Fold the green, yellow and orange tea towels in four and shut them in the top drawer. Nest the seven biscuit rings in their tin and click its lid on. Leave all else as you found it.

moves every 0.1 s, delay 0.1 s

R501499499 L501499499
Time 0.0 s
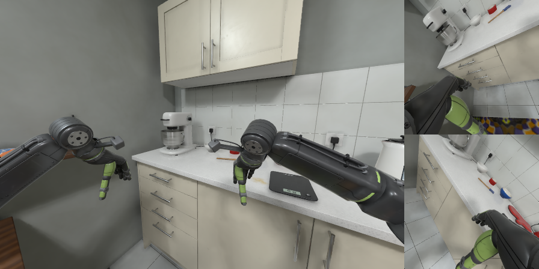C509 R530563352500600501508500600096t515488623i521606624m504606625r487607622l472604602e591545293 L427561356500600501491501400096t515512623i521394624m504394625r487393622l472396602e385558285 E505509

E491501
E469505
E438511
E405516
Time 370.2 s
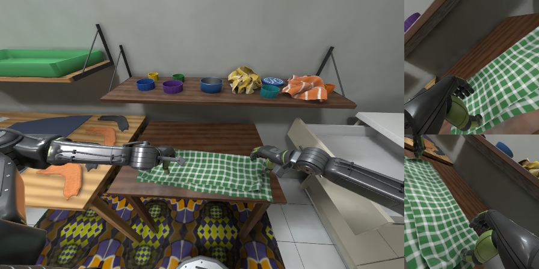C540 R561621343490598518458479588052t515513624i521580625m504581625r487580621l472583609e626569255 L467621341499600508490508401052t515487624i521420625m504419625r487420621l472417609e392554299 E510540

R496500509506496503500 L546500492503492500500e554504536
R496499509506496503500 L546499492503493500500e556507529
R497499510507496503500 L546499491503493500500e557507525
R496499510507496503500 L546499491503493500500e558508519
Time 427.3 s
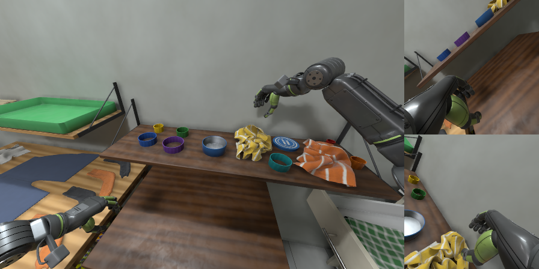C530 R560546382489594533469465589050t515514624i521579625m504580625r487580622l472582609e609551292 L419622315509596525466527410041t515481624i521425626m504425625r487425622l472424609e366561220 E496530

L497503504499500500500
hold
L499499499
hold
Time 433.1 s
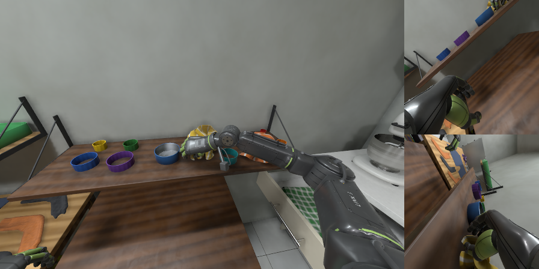C528 R486593372474580554403479484023t514528624i521566626m504567626r487567622l473570609e589572321 L393623283501597526498526403041t515481624i521425626m504425625r487425622l472424609e376562175 E476528

Rt502498501
hold
Rt501504501i500495500m500494500r500494500l500495500
hold
Rt501505500i500494500m500494500r500494499l500495500
Rt501506500i500494500m500494500r500494499l500495500
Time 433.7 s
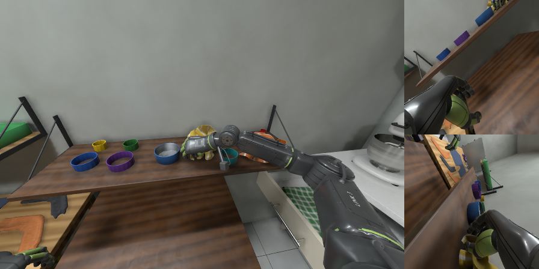C528 R486593373474580554403480484017t514530625i521563626m504562626r487563622l472566609e588572321 L393623283501597526498526403041t515481624i521425626m504425625r487425622l472424609e376562175 E476528

Rt501506500i500494500m500494500r500494500l500495500
Rt501506500i500494500m500494500l500495500
Rt501506499i500494499m500494499r500495500l500495500
Rt501506499i500494499m500494499r500494500l500495500
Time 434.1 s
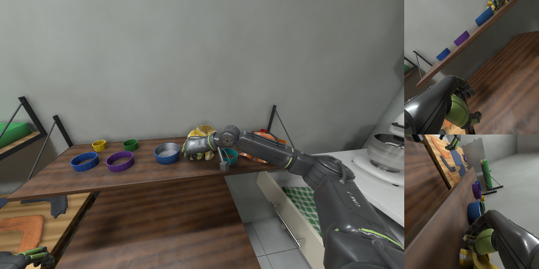C528 R486593372474580554403479484002t514537625i521555626m504554626r487556622l472559609e588572320 L393623283501597526498526403041t515481624i521425626m504425625r487425622l472424609e376562175 E476528

Rt501506500i500494499m500494499r500494500l500495500
R501499499i500494499m500494499r500494500l500495500
Rt501502499i500493498l500495500
Rt502515495i499491497m501494497l501495500
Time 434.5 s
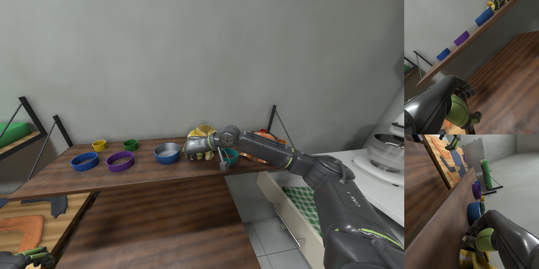C528 R486593372474580554403479484000t514538626i522553626m503552627r487548622l472553609e589572321 L393623283501597526498526403041t515481624i521425626m504425625r487425622l472424609e376562175 E476528

Rt504528489i498485494m501491495
Rt505538481i497481491m502488493
Rt503529487i498484493m501491495
Rt502521491i498487495m500493497
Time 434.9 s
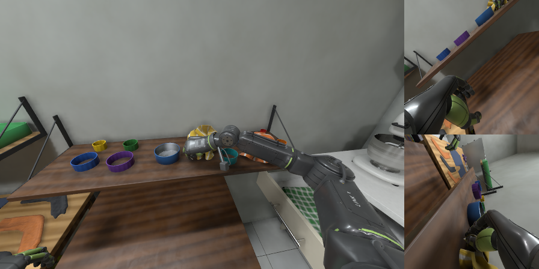C528 R486593372474580554403479484000t516543625i522551626m506550626r487547622l473549609e589572321 L393623283501597526498526403041t515481624i521425626m504425625r487425622l472424609e376562175 E476528

Rt502524489i496487494m498492496
Rt503527487i495485493m501491495
Rt504529486i497483492
Rt504532485i496482492m502490495
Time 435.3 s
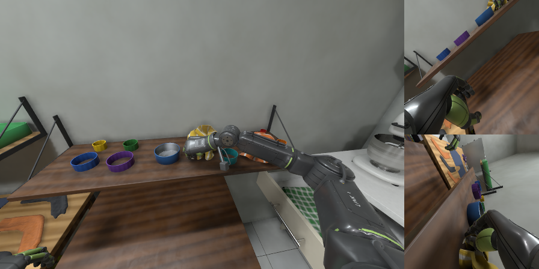C528 R486593373474580554403479484000t515543624i524551626m504549626r487547622l473548609e589572321 L393623283501597526498526403041t515481624i521425626m504425625r487425622l472424609e376562175 E476528

Rt504533483m501489494
Ri495482491
hold
hold
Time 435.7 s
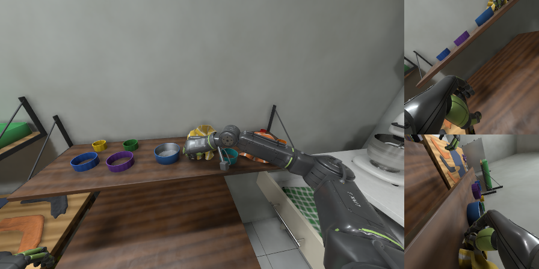C528 R486593372474580554403479484000t517544625i524551626m508550627r487547622l473548609e588572321 L393623283501597526498526403041t515481624i521425626m504425625r487425622l472424609e376562175 E476528

hold
hold
R501492498500501500500
R502482496
R502475495t502529485i496482492m497489494
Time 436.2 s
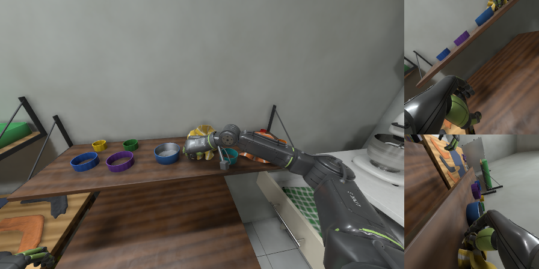C528 R486591372475580554403479485000t517544624i524551626m508550627r487547622l473548609e589572320 L393623283501597526498526403041t515481624i521425626m504425625r487425622l472424609e376562175 E476528

R502475494t501521491i496487495m497491496e501488501
R502476494t500515494i498489496m497493497
R502478495
R502486497
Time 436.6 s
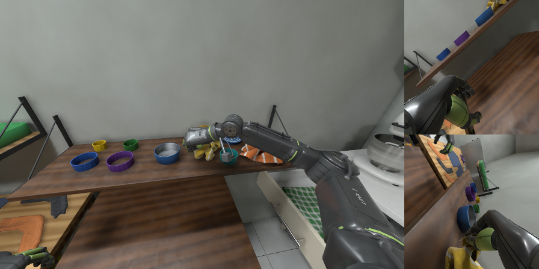C528 R487582370475580554403479485000t515543625i521552626m505549626r487547622l473548609e589567321 L393623283501597526498526403041t515481624i521425626m504425625r487425622l472424609e376562175 E476528

R501494499t501517494m501494497
hold
hold
hold
R502495499
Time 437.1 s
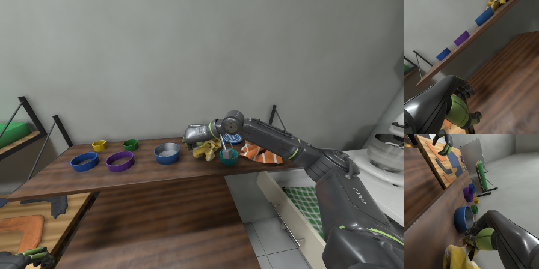C528 R487579370475580554403479485000t516543625i523552626m504549627r487547622l473548609e589566321 L393623283501597526498526403041t515481624i521425626m504425625r487425622l472424609e376562175 E476528

R502491499
R503486499
R503483498
R503480498
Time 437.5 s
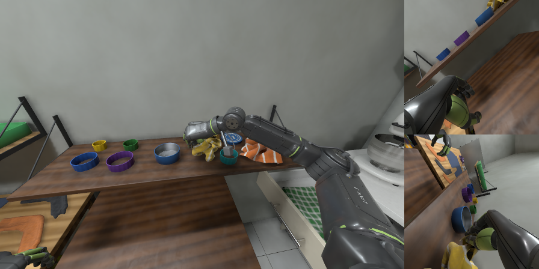C528 R488575369475580554403479485000t516543625i523552626m504549627r487547622l473548609e589565321 L393623283501597526498526403041t515481624i521425626m504425625r487425622l472424609e376562175 E476528

R503480499
R504481499
R504482499500499500500
R503486499
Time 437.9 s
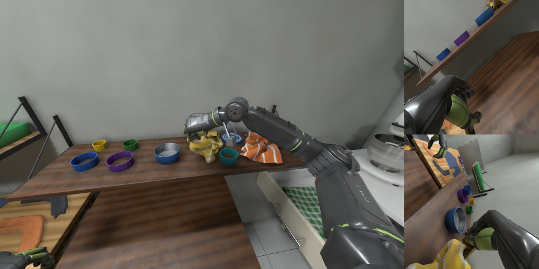C528 R489568369474580554403479485000t516543625i523552626m504549627r487547622l473548609e588562322 L393623283501597526498526403041t515481624i521425626m504425625r487425622l472424610e376562175 E476528

R502489498
R502494499
hold
hold
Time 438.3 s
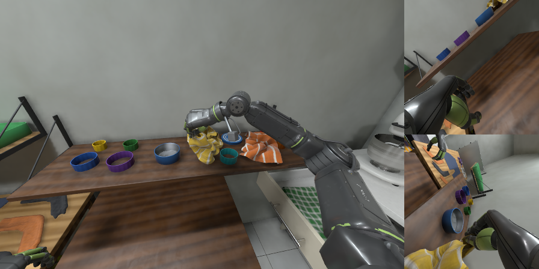C528 R489563369474580554403479484000t516543625i523552626m504549627r487547622l473548609e587561322 L393623283501597526498526403041t515481624i521425626m504425625r487425622l472424609e376562175 E476528

hold
hold
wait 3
R501491500498501502500
R502483501496502503500
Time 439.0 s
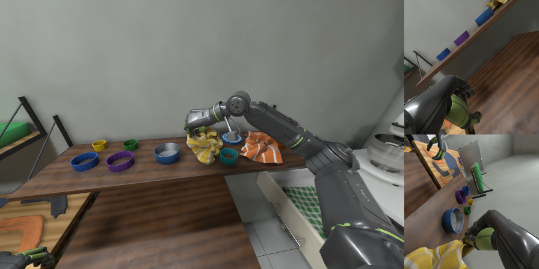C528 R489563369474580554403479484000t516543625i523552626m504549627r487547622l473548609e587561322 L393623283501597526498526403041t515481624i521425626m504425625r487425622l472424609e376562175 E476528

R502474503494504504500
R502468504492505506500e493486503
R503463504491505507500
R504461505491505507500
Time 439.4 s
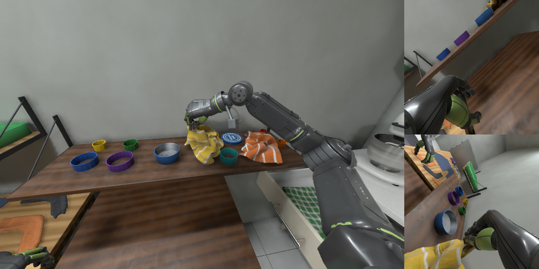C528 R490553370471583548404472491000t516543625i523552626m504549627r487547622l473548609e585557323 L393623283501597526498526403041t515481624i521425626m504425625r487425622l472424609e376562175 E476528

R503459505490505507500
R503460505490506507500
R503460505491506508500
R504460504492506509500
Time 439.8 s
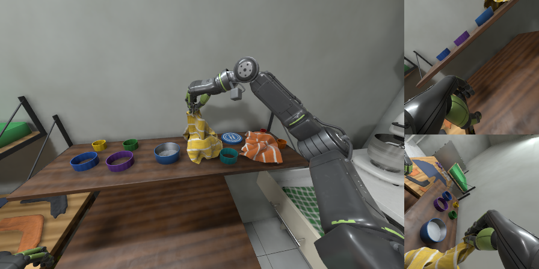C528 R490537372466586537408462503000t516543625i523552626m504549627r487547622l473548609e580550325 L393623283501597526498526403041t515481624i521425626m504425625r487425622l472424609e376562175 E476528

R504461502493506509500
R504461501494507509500e494483499
R504462501495508510500e498484497
R503463499496508511500
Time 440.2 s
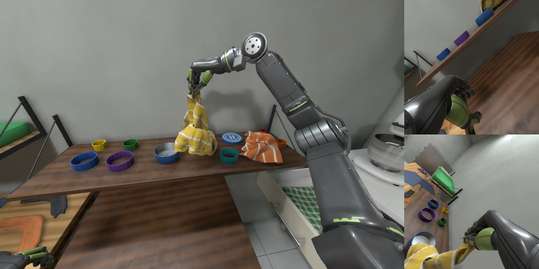C528 R491522373459585531413453515000t516543625i523552626m504549626r487547622l473548609e576543325 L393623283501597526498526403041t515481624i521425626m504425625r487425622l472424609e376562175 E476528

R503465498497508511500
R503466497499508511500
R503467497499508511500t501519492i497487495m500494496
R504468496499508511500t501522491i497486494m500493496
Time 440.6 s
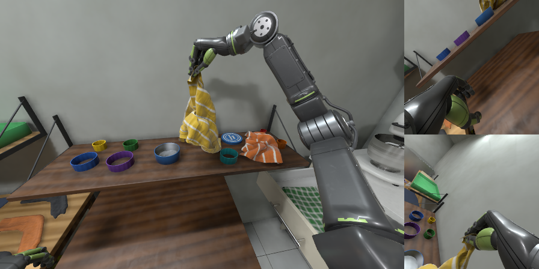C528 R492505373448579532426439529000t516543625i523552626m504548626r487547622l473548609e576539324 L393623283501597526498526403041t515481624i521425626m504425625r487425622l472424609e376562175 E476528

R504468496499508511500t502525489i497484493m501492495
R503468496500508511500t502528487i496482492m502492495
R502468496500508511500t502531485i494482492m501491495
R503468495499509511500t502534483m500489494e501488495
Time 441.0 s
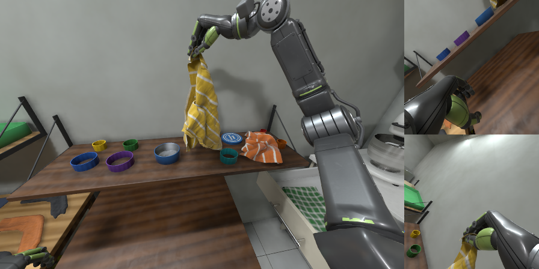C528 R493491372440570538440429538000t518544625i527550626m505548626r487547622l473548609e576535323 L393623283501597526498526403041t515481624i521425626m504425625r487425622l472424609e376562175 E476528

R503468495499509511500i494481491e501487494
R503467496499508511500i496479490
R502468496499508511500
R502468496499508511500
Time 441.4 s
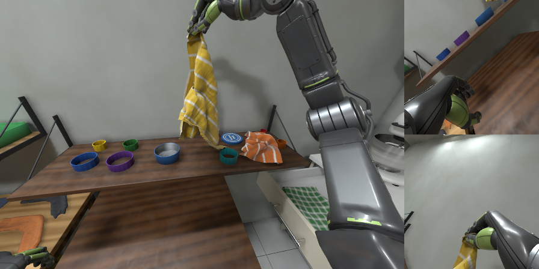C528 R493477371434561544458422546000t517545625i523552626m506548626r487547622l473548609e575530321 L393623283501597526498526403041t515481624i521425626m504425625r487425622l472424609e376562175 E476528

R502471496500508510500
R502474496500507509500
R503479497500505508500
R503484498500504506500
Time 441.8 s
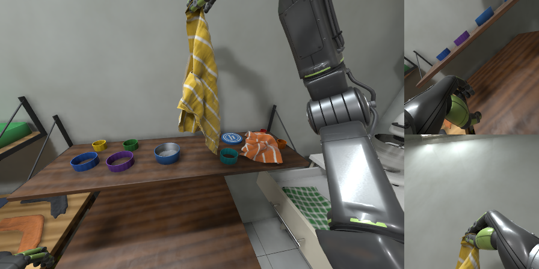C528 R494465370431551551475417550000t517544625i522552626m506548626r487547622l473548609e572525319 L393623283501597526498526403041t515481624i521425626m504425625r487425622l472424609e376562175 E476528

R502491498
R501497499500501501500
hold
hold
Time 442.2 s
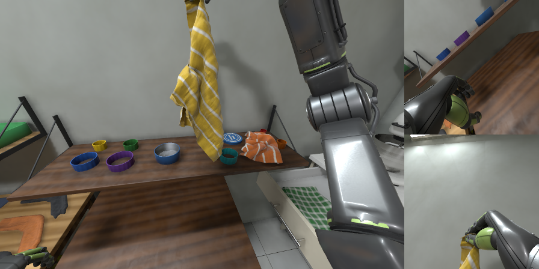C528 R494461370430548553482416551000t517544625i522552626m506548626r487547622l473548609e571523319 L393623283501597526498526403041t515481624i521425626m504425625r487425622l472424609e376562175 E476528

R502499498
hold
hold
hold
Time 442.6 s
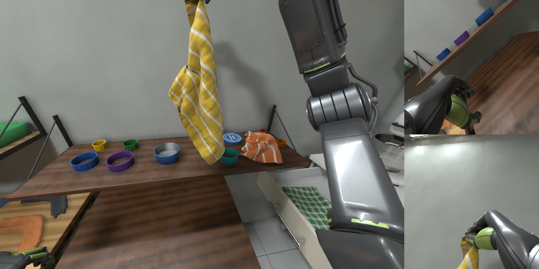C528 R494461370430548554482416551000t517544625i522552626m506548626r487547622l473548609e571523319 L393623283501597526498526403041t515481624i521425626m504425625r487425622l472424609e376562175 E476528

hold
hold
hold
hold
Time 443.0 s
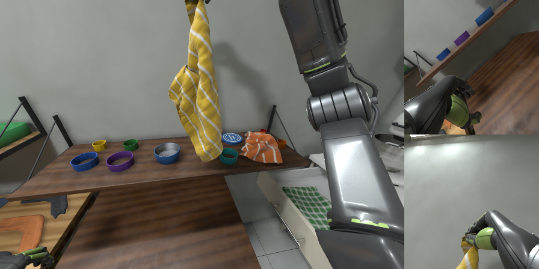C528 R494461369430548554482416551000t517544625i522552626m506548626r487547622l473548609e571523319 L393623283501597526498526403041t515481624i521425626m504425625r487425622l472424609e376562175 E476528

hold
hold
hold
hold
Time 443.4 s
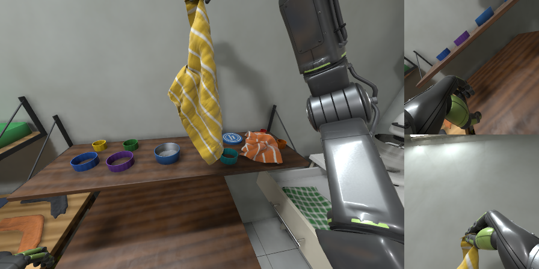C528 R494461370430548554482416551000t517544625i522552626m506548626r487547622l473548609e571523319 L393623283501597526498526403041t515481624i521425626m504425625r487425622l472424609e376562175 E476528

hold
hold
hold
hold
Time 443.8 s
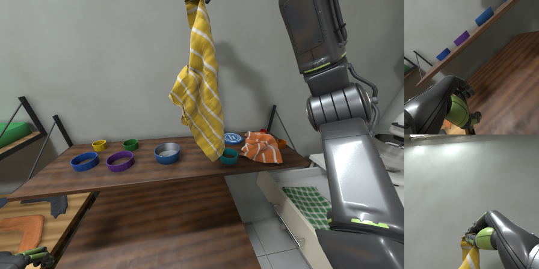C528 R494461370430548554482416551000t517544625i522552626m506548626r487547622l473548609e571523319 L393623283501597526498526403041t515481624i521425626m504425625r487425622l472424609e376562175 E476528

hold
hold
hold
hold
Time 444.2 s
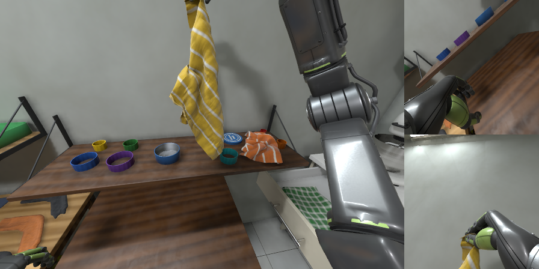C528 R494461370430548554482416551000t517544625i522552626m506548626r487547622l473548609e571523319 L393623283501597526498526403041t515481624i521425626m504425625r487425622l472424609e376562175 E476528

hold
hold
hold
hold
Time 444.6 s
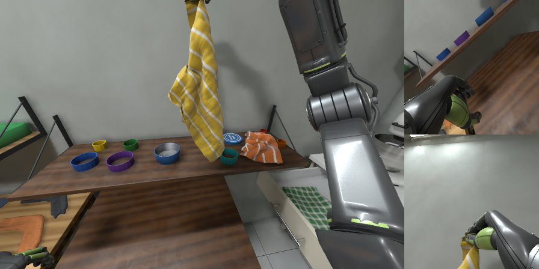C528 R494461370430548554482416551000t517544625i522552626m506548626r487547622l473548609e571523319 L393623283501597526498526403041t515481624i521425626m504425625r487425622l472424609e376562175 E476528

hold
hold
hold
hold
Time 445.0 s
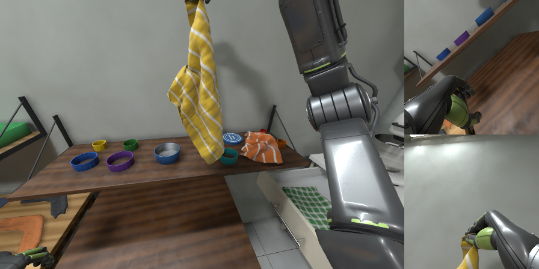C528 R494461370430548554482416551000t517544625i522552626m506548626r487547622l473548609e571523319 L393623283501597526498526403041t515481624i521425626m504425625r487425622l472424609e376562175 E476528

hold
hold
hold
hold
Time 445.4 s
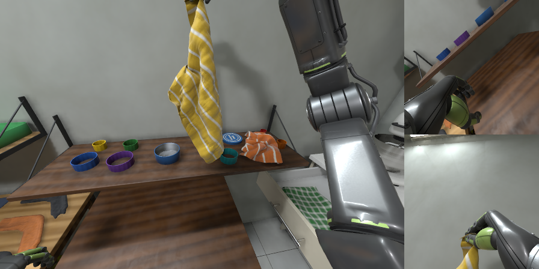C528 R494461370430548554482416551000t517544625i522552626m506548626r487547622l473548609e571523319 L393623283501597526498526403041t515481624i521425626m504425625r487425622l472424609e376562175 E476528

hold
hold
hold
hold
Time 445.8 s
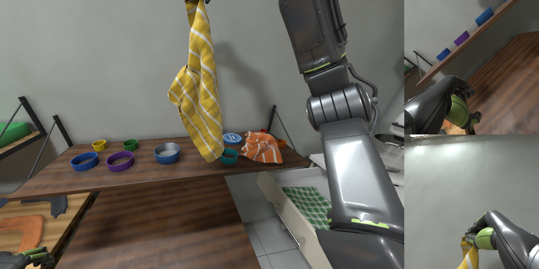C528 R494461370430548554482416551000t517544625i522552626m506548626r487547622l473548609e571523319 L393623283501597526498526403041t515481624i521425626m504425625r487425622l472424609e376562175 E476528

hold
hold
hold
hold
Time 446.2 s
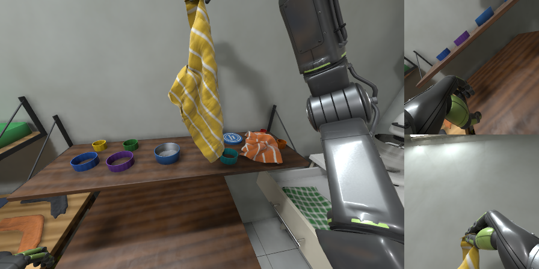C528 R494461370430548554482416551000t517544625i522552626m506548626r487547622l473548609e571523319 L393623283501597526498526403041t515481624i521425626m504425625r487425622l472424609e376562175 E476528

hold
hold
hold
hold
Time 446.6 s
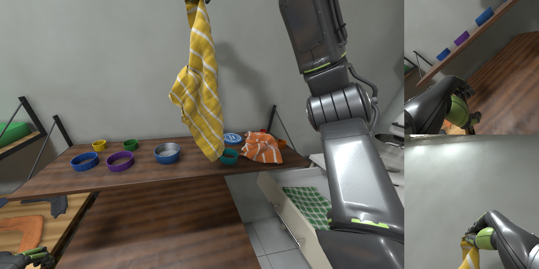C528 R494461370430548554482416551000t517544625i522552626m506548626r487547622l473548609e571523319 L393623283501597526498526403041t515481624i521425626m504425625r487425622l472424609e376562175 E476528

hold
hold
hold
hold
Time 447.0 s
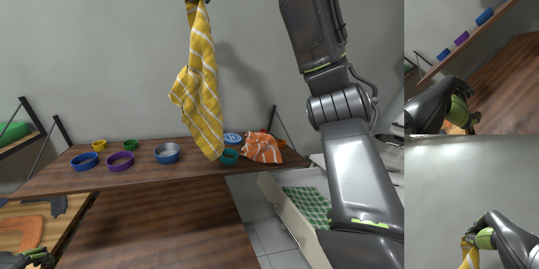C528 R494461370430548554482416551000t517544625i522552626m506548626r487547622l473548609e571523319 L393623283501597526498526403041t515481624i521425626m504425625r487425622l472424609e376562175 E476528

hold
hold
hold
hold
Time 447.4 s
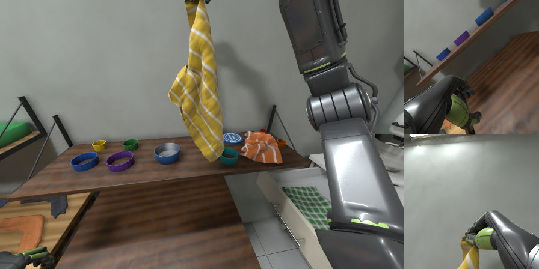C528 R494461370430548554482416551000t517544625i522552626m506548626r487547622l473548609e571523319 L393623283501597526498526403041t515481624i521425626m504425625r487425622l472424609e376562175 E476528

hold
hold
hold
hold
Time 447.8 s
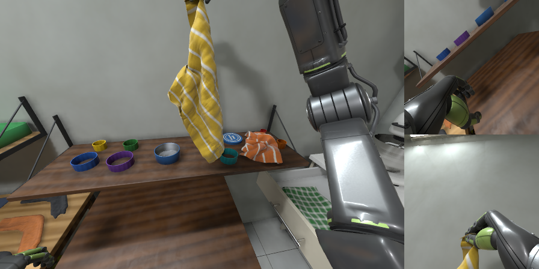C528 R494461370430548554482416551000t517544625i522552626m506548626r487547622l473548609e571523319 L393623283501597526498526403041t515481624i521425626m504425625r487425622l472424609e376562175 E476528

hold
hold
B499501499
B492506495
B482515487
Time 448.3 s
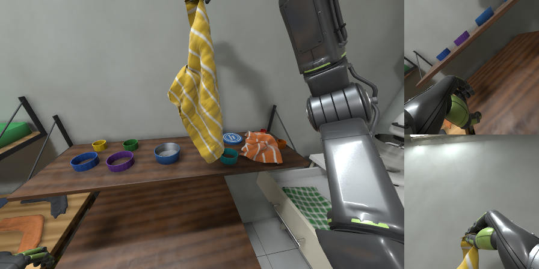C528 R494461370430548554482416551000t517544625i522552626m506548626r487547622l473548609e571523319 L393623283501597526498526403041t515481624i521425626m504425625r487425622l472424609e376562175 E476528

R500497493500500500500 B472523480
Rt502532484i497479491m499490494 B464530474
Rt500524489i497483493m498492495 B458536469
Rt499516494i498487495m498494497 B454540466
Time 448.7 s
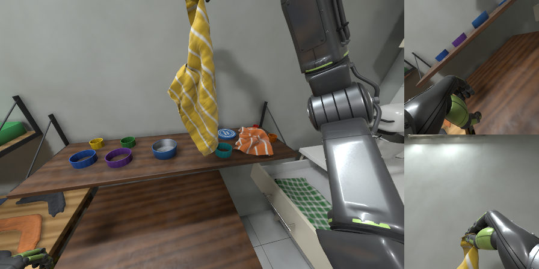C528 R494461368430548553482416552000t517544625i522553626m507548626r487547622l473548609e571523317 L393623281500597526498526403041t515481624i521425626m504425625r487425622l472424609e376562172 E476528

B452541464
Ri494489496 B453541465
B456538467
B461534471
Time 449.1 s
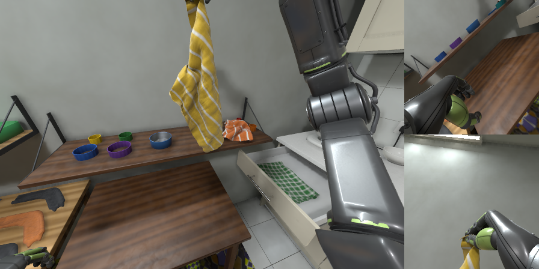C528 R494460369430548553482416552000t516544625i522552626m504547626r487547622l473548609e571523315 L393623283501597526498526403041t515481624i521425626m504425625r487425622l472424609e374562174 E476528

B468527476
B476520482
B486511490
hold
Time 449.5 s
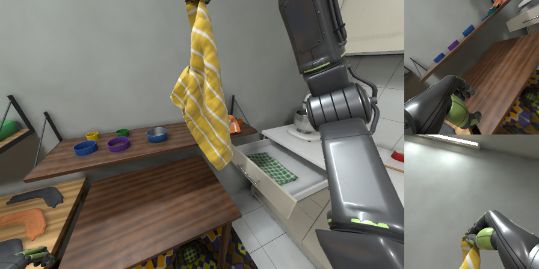C528 R494460370430548554482416551000t516544625i521552626m504547626r487547622l473548609e572523321 L394623284501596526499526404041t515481624i521425626m504425625r487425622l472424609e376562177 E476528

hold
hold
hold
hold
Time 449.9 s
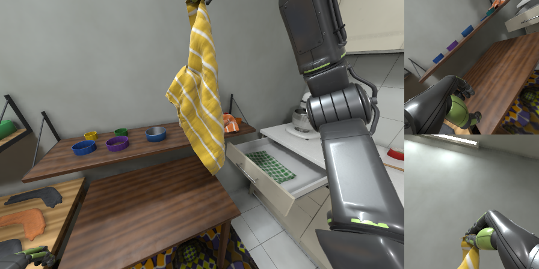C528 R494461370430548553482417552000t516544625i521552626m504547626r487547622l473548609e571523318 L393623283500597526498526403041t515481624i521425626m504425625r487425622l472424609e376562175 E476528

hold
hold
hold
hold
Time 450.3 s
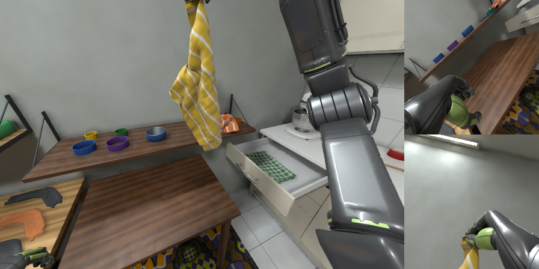C528 R494460369430548553482416551000t516544625i521552626m504547626r487547622l473548609e571523319 L393623283501597526498526403041t515481624i521425626m504425625r487425622l472424609e376562175 E476528

hold
R502498498
E510502
R502498497 E532507
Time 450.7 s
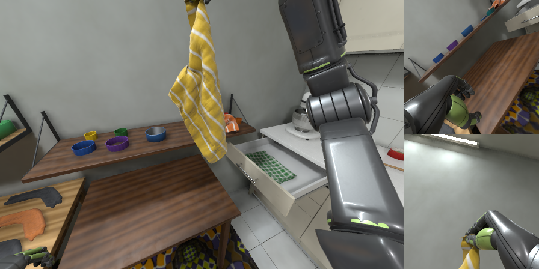C528 R494461370430548553482416552000t516544625i521552626m504547626r487547622l473548609e571523319 L393623283501597526498526403041t515481624i521425626m504425625r487425622l472424609e376562175 E476528

E557513
E569515
E559513
hold
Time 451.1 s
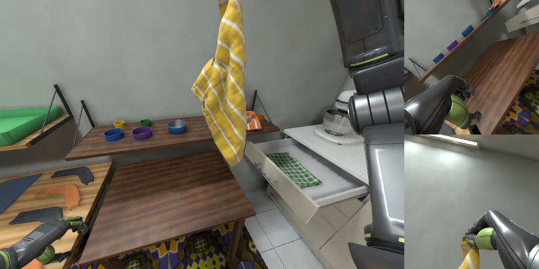C530 R520459368441548565492416554000t516544625i521552626m504547626r487547622l473548609e587522304 L406622302505597525481526405041t515481624i521425626m504425625r487425622l472424609e369561199 E487530

hold
hold
hold
hold
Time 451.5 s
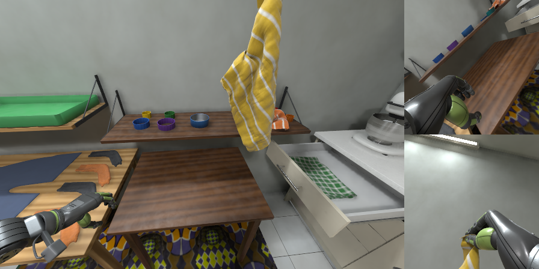C532 R538459365450548572498416555000t516544625i521552626m504547626r487547622l473548609e596521293 L415622313508597525469526409041t515481624i521425626m504425625r487425622l472424609e366561215 E494532

hold
hold
R500506498500499500500
R499513497499498499500
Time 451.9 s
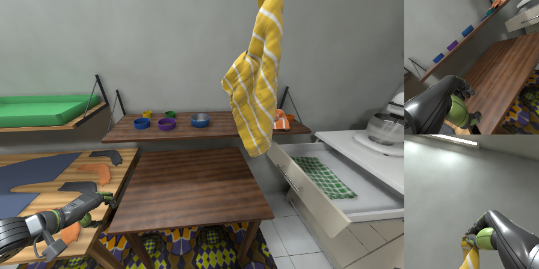C532 R538459365450548572499416555000t516544625i521552626m504547626r487547622l473548609e596521293 L416622313509597524469526409041t515481624i521425626m504425625r487425622l472424609e366561216 E494532

R499521496498497499500
R498526495497496498500
R497531495497496498500t501518493i498487495
R496532495497495498500t501522491i498485494m500494496
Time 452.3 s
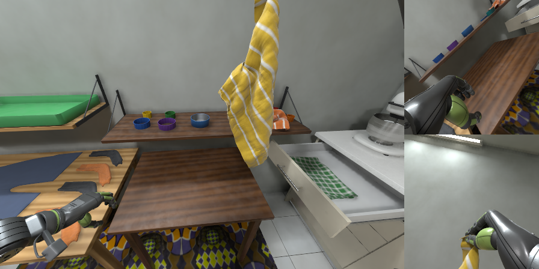C532 R537468364448551569495418557000t516544625i521552626m504547626r487547622l473548609e600527293 L416622313509597524469526409041t515481624i521425626m504425625r487425622l472424609e366561216 E494532

R496533495496495498500t501518493i499486495m500495497
R496533495496495498500t501521491i499484494m501494497e513517496
R496534495496495497500t501518493i499486495m501495498e513517495
R496534495497495497500t501517493i499487495e512516495
